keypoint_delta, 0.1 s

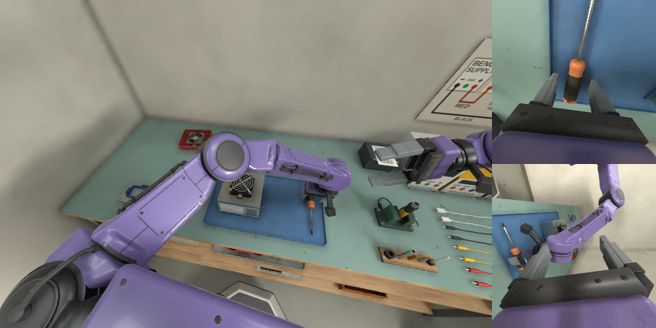R 313 326 260, -94 34 2, -34 -94 2, 94. L 255 605 344, 3 98 21, -98 -1 19, 58. Base. Head 16 50. Camera 642, 0 77 64, 100 0 0

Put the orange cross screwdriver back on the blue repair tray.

R500500500 L486445495465500507536501493 B500500500
